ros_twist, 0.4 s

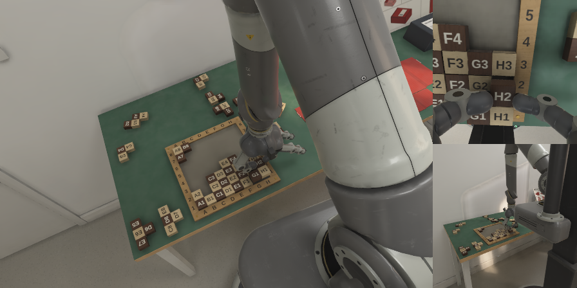R 409 8 44, -1 -2 -100, 9 -100 2, 21, tips 0 -26 158, 30 126 155, 0 19 160, -30 126 155. Base. Camera 43 188 775, 55 -9 -83, -33 -94 -12

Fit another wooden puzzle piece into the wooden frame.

twist: {linear: {x: 0.002, y: 0.002, z: -0.025}, angular: {x: 0.03, y: 0.00, z: 0.00}}
gripper: {position: 0.007}
thumb: {thumb_x: 0.000, thumb_y: 0.000, thumb_z: 0.000}
index: {index_x: 0.000, index_y: 0.000, index_z: 0.000}
middle: {middle_x: 0.000, middle_y: 0.000, middle_z: 0.000}
ring: {ring_x: 0.000, ring_y: 0.000, ring_z: 0.000}
cmd_vel: {linear: {x: 0.000, y: 0.000}, angular: {z: 0.000}}
